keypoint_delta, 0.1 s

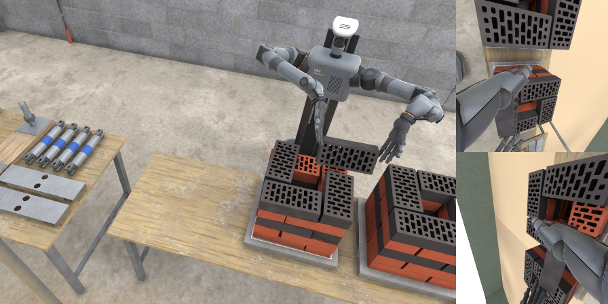R 504 886 1043, 61 -18 -77, -40 77 -49, 28, tips 58 103 74, 33 143 97, 6 153 102, -23 156 78. L 687 896 932, -87 10 -49, -17 -98 10, 28, tips 58 -103 74, 33 -142 97, 6 -153 101, -23 -152 86. Base. Camera 1455, 3 72 69, 100 -5 0

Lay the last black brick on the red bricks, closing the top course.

R522528500495478509508472508t500500500i500500500m500500500r504463539 L484529514506475493496485496t500500500i500501500m500501501r503532530 B500500500
